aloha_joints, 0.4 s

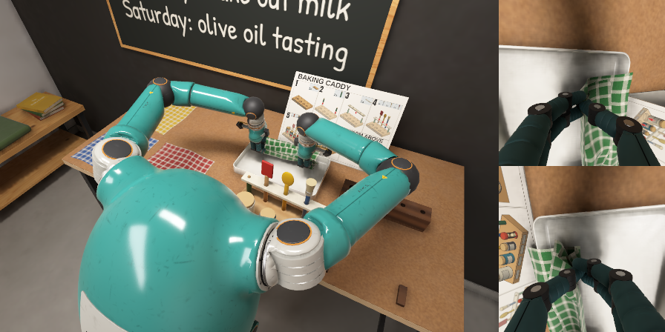R joints 101 50 -77 98 72 -78 -110, 570 -93 64, 30 1 -95, -95 -4 -30, 0, tips 0 -5 146, 12 -4 144, -12 6 148. L joints 102 51 -79 100 -107 78 76, 563 93 62, 30 0 -95, 95 3 30, 0, tips 0 5 145, 12 -3 147, -12 -5 147. Torso joints 421. Base. Camera -202 -295 828, 61 35 -71, 50 -87 0
[1.786, 0.884, -1.371, 1.739, -1.875, 1.354, 1.328, 0.00, 0.000, 0.005, 0.145, 0.012, -0.003, 0.147, -0.012, -0.005, 0.147, 1.766, 0.877, -1.337, 1.713, 1.260, -1.364, -1.917, 0.00, 0.000, -0.005, 0.146, 0.012, -0.004, 0.144, -0.012, 0.006, 0.148, 0.421, 0.000, 0.000, 0.000]

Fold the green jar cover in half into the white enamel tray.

[1.764, 0.885, -1.380, 1.769, -1.889, 1.350, 1.353, 0.00, 0.000, -0.022, 0.126, 0.012, 0.021, 0.133, -0.012, 0.018, 0.134, 1.742, 0.880, -1.346, 1.750, 1.241, -1.357, -1.884, 0.00, 0.000, 0.025, 0.126, 0.012, -0.019, 0.135, -0.012, -0.021, 0.133, 0.421, 0.000, 0.000, 0.000]
